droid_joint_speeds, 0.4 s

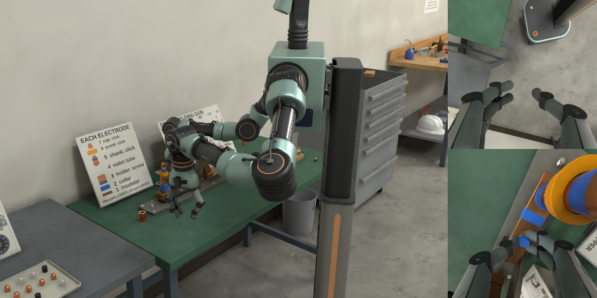R joints 26 -2 68 -4 -96 1, 543 -225 92, -5 -4 -100, 100 -1 -5, 7, tips 0 -12 146, 12 13 147, -12 12 146. L joints -12 65 129 64 -96 21, 344 364 259, -1 -2 -100, -97 25 1, 29, tips 0 24 145, 12 -22 146, -12 -22 146. Torso joints 825. Base. Camera 0 1560 940, 17 -92 -36, -98 -19 -1

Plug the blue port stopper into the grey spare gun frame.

[0.00, 0.00, -0.02, 0.00, 0.02, 0.00, 1.00, 0.000, 0.029, -0.019, 0.000, -0.025, -0.013, 0.000, -0.025, -0.010, 0.00, 0.00, 0.00, 0.00, 0.00, 0.00, 0.77, 0.000, 0.000, 0.000, 0.000, 0.000, 0.000, 0.000, 0.000, 0.000, 0.000, 0.000, 0.000, 0.000]
